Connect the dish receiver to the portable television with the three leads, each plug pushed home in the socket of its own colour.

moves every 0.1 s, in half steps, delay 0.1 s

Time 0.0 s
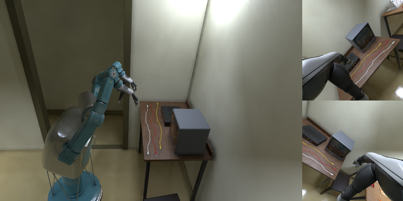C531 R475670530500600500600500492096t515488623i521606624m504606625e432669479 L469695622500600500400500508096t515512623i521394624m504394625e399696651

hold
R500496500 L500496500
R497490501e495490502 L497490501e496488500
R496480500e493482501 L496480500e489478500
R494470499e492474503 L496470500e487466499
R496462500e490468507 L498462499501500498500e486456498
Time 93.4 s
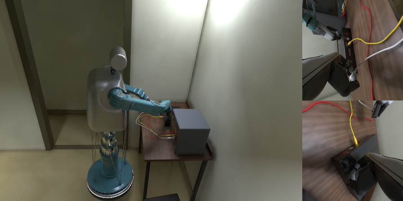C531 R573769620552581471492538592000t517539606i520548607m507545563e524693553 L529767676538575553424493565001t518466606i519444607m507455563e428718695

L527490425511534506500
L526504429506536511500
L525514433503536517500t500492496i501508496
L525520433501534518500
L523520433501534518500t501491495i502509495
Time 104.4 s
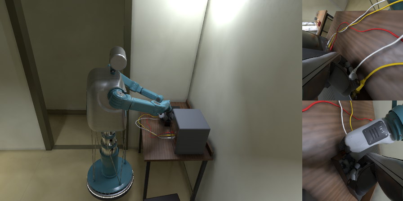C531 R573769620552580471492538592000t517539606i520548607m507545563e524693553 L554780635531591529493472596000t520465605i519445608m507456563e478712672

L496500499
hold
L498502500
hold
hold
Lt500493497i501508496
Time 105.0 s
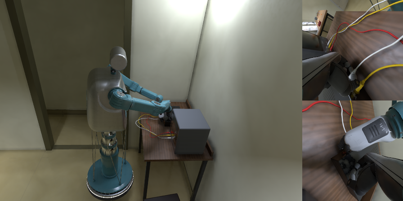C531 R573769620552581471492538592000t517539606i520548607m507545563e525693552 L553779635531591529492472596000t518465605i519445608m507456563e477713673

Lt501500500i500501500
L500502500t500501500i500499500
Lt500502500i500499499
Lt500503501i500499499
Lt500503501i500498499
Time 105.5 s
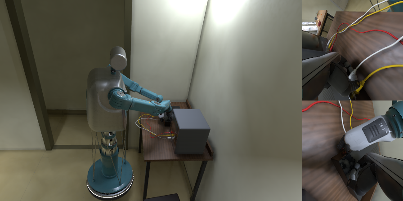C531 R573769620552581471492538592000t517539606i520548607m507545563e525693552 L553779635531591529493472596002t518466606i518442609m507456563e477713673

Lt499507500i499491499m500501504
Lt499506500m500500506
Lt499502500i499495500m500500507
Lt500499500i500499500m499500506
L500498500m499500505
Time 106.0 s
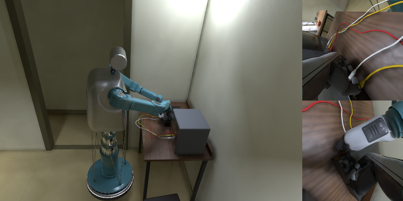C531 R573769620552581471492538592000t517539606i520548607m507545563e525693552 L553780635531591529493472596013t517473607i517434608m507456570e477713673

L494490497
L487480496m500500502
L481468495500498500500
L475468502498492500500
L473478516496484497500
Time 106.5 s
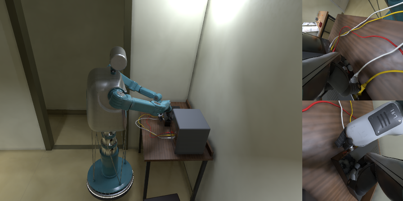C531 R573769620552581471492538592000t517539606i520548607m507545563e525693552 L549774634531591529491472596012t518472606i518434608m506457574e475713676

L474492534497476493500
L474504548497468491500
L474512557497464491500
L476516561495462491500
L476514561496462489500
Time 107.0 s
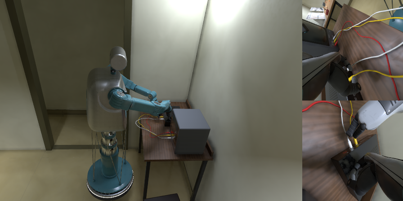C531 R573769620552581471492538592000t517539606i520548607m507545563e525693552 L543773643529590534468476592012t518472606i518434608m506457574e463715686

L474514561498462489500
L476514559498462489500
L476514559496462489500
L476514561496462489500
L477512565497462491500
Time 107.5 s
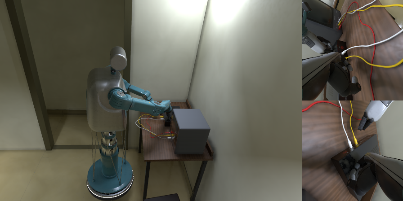C531 R573769620552581471492538592000t517539606i520548607m507545563e525693552 L535776661524588540433485573012t518472606i518434608m506457574e448717692

L480508570497462491500
L483502580497462491500
L487498589498462489500
L490496596497460491500
L490494596497462491500
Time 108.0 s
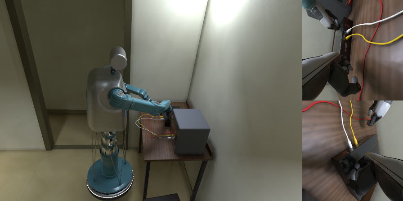C531 R573769620552581471492538592000t517539606i520548607m507545563e525693552 L530777680518588544413493549012t518472606i518434608m506457574e435717695

L491494592497464491500
L493494576499470494500
L495498554499478496500
L499498530500488498500
hold
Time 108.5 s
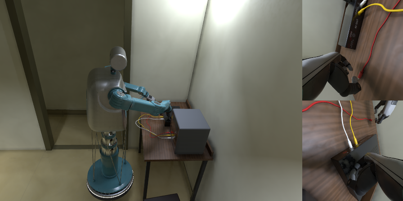C531 R573769620552581471492538592000t517539606i520548607m507545563e525693552 L528775701510588546402500522012t518472606i518434608m506457574e430716696

hold
hold
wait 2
L510520500500498500500
L516536501500496500500t500498500i500502500
L516542501t500498499i500503499
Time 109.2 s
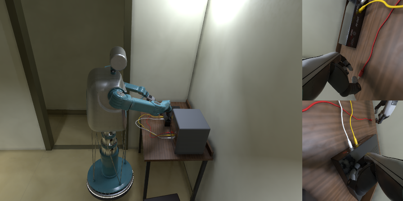C531 R573769620552581471492538592000t517539606i520548607m507545563e525693552 L528775702509588546402500520012t518472606i518434608m506457574e431717695

L512536500500498500500t500499500i500502500
L506528499t500498499i500502499
L502520500t500500501i500500501
L500512500
L502506500
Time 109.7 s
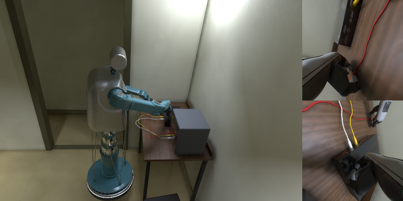C531 R573769620552581471492538592000t517539606i520548607m507545563e525693552 L530785702508588546402500517008t518469606i518436608m506457574e434721691

hold
Li500499500
Lt500497500i500503500
Lt500495500i500505500
hold
Li500505500
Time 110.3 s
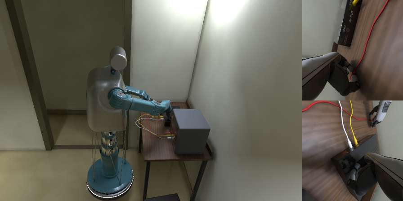C531 R573769620552581471492538592000t517539606i520548607m507545563e525693552 L530785702509588546402500517004t517467607i518439608m506457574e434721691

Lt500498500i500505500
Lt501500500
Lt500501499i500501499
Lt501499498i501502498m500500498
Lt501496497i501504497m500500497
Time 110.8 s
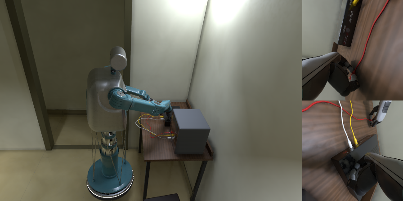C531 R573769620552581471492538592000t517539606i520548607m507545563e525693552 L530785702509588546402500517001t518466606i518443608m506457574e434721691

Lm500500497
Lt500495499i500505499m500500497
Lm500500497
L500500502t500495498m500500497
L500496502i501505498m500500497
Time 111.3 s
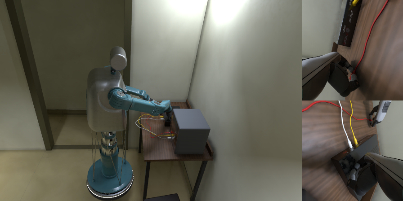C531 R573769620552581471492538592000t517539606i520548607m507545563e525693552 L530785702508588546402500517001t518465606i519443607m506456569e434721691

L502488502
L504482501t501496498i501504498m500500497e500490512
L504482501t500498499i500503499
L502486500m500499499
L502492500m500499501
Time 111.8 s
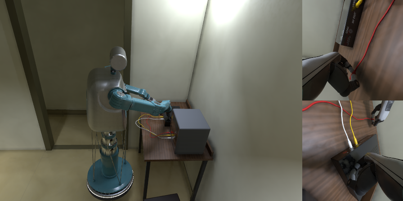C531 R573769620552581471492538592000t517539606i520548607m507545563e525693552 L530781702508588546402500517001t518466606i518443608m506456565e434719693

Lt500497499
hold
hold
L503496496500502500500t501495498i501504497
L504490490502506500500t501493497i501506496m500500499
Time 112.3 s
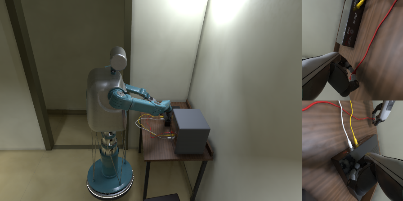C531 R573769620552581471492538592000t517539606i520548607m507545563e525693552 L530780702508588546402500517001t517466606i518443608m506455566e434719693

L507482473508514499500i501507496m500500498
L510476453512522498500
L512474439514528498500m500500498
L515474432516532499500
L516472430518534499500
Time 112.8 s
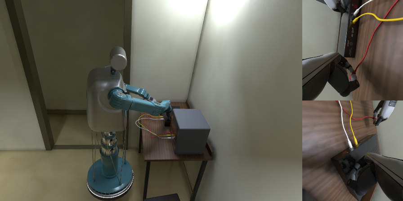C531 R573769620552581471492538592000t517539606i520548607m507545563e525693552 L532774691518583552406499535001t518465606i518443608m506455563e433718694

L516474428518534499500
L516474428518534501500
L516476428516534501500
L516478430516534501500
L514482429514536502500
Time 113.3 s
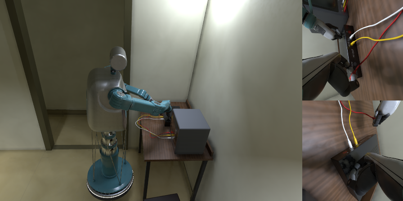C531 R573769620552581471492538592000t517539606i520548607m507545563e525693552 L536766672536574557421491561001t518465606i518443608m506455563e437719693

L512492427509536506500
L512502427506534511500
L514512427504534515500
L514518427501536516500
L512520425499536518500t501492496i502508496
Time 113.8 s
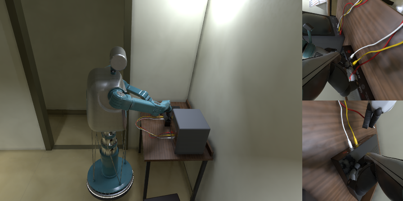C531 R573769620552581471492538592000t517539606i520548607m507545563e525693552 L539765654547572550443481580001t518465606i518443608m506455563e447718691

L512518425499534518500
L512518425499534518500t501491496i502509495
L514518427499534518500i501508495
L515520436499530520500i501509495
L519524446498526522500t501489495i501510494
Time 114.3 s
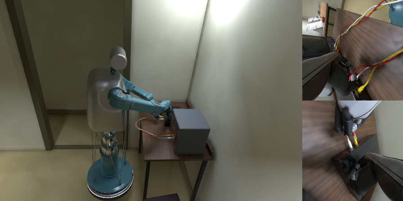C531 R573769620552581471492538592000t517539606i520548607m507545563e525693552 L542771632548581534478474594001t518465606i519444608m506455563e461717685

L524530467498516522500t501488494i501511493
L525532486498508522500t502486493i502513492
L519526497497502518500t502485491i503514491
L512516500498500512500
Lt502486493i503513492
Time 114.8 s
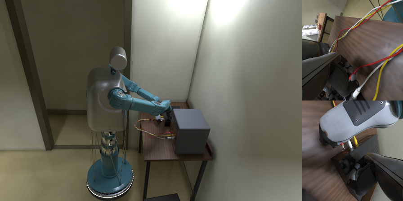C531 R573769620552581471492538592000t517539606i520548607m507545563e525693552 L547778625536589528492473596001t517465607i519444608m506455563e473714676

Lt502491495i502509494m500499499
L502502500t501493497i501507496
hold
hold
hold
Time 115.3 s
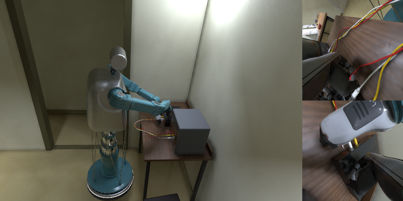C531 R573769620552581471492538592000t517539606i520548607m507545563e525693552 L547778625535589528493473596002t518466607i519444608m506454562e475714675

L510504502499500506500
L516506503500500510500
L520502503499500508500
L518500503499500504500
L514500502
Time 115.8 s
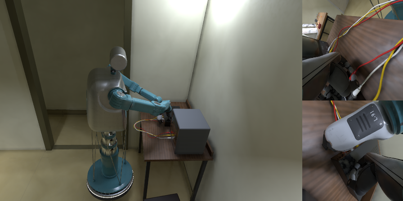C531 R573769620552581471492538592000t517539606i520548607m507545563e525693552 L550779626531591528494473596002t518466607i518444608m506454562e477713672

L512500502
L510500502t501492496m500500501
Lt501490495i502509495
L506500501t501489494i502510494
Lt501487493i502511493
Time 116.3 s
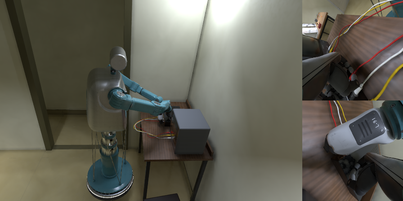C531 R573769620552581471492538592000t517539606i520548607m507545563e525693552 L551779626530591528494473596001t518465607i519444608m506454563e479712671

Lt502485492i503513491
L510500504500498500500t501485491i503514491
L513500504
L519500505500498498500
L523498506
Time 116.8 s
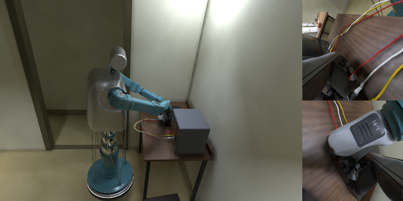C531 R573769620552581471492538592000t517539606i520548607m507545563e525693552 L552779626530591528494472596001t518465607i519444608m506454563e479712670

L525498506
L525498508
L521498508
L519498509
hold
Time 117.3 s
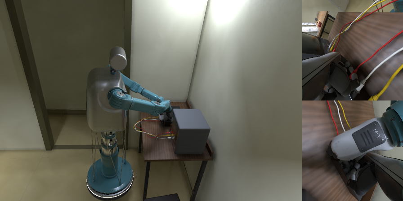C531 R573769620552580471492538592000t517539606i520548607m507545563e524693552 L554779626530591528494472596000t520464606i519444608m506454563e481712668

hold
L511498506
L506498503
L500498500
L496500499
L496500499t499487493i503515489
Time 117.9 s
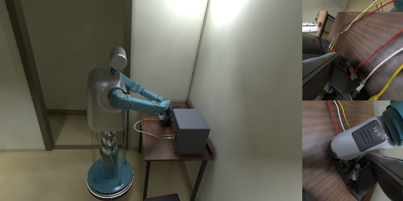C531 R573769620552581471492538592000t517539606i520548607m507545563e525693552 L554779626531591528493472596000t520464606i519443609m506454563e481712669

hold
hold
Lt500490495i502512492
Lt500496499i501504498
Lt500501500i499499500
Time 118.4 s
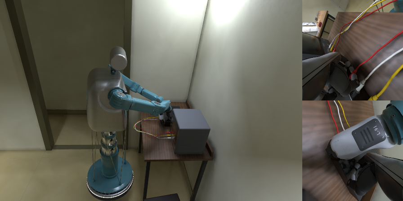C531 R573769620552581471492538592000t517539606i520548607m507545563e525693552 L554779626531591528493472596000t519465606i522444608m506454563e480712670

Li497498500
L500504500t500502500i499498500
Lt500503500i499497500
Lt500505499i499493500m500501502
Lt500508501i499493499m500501505
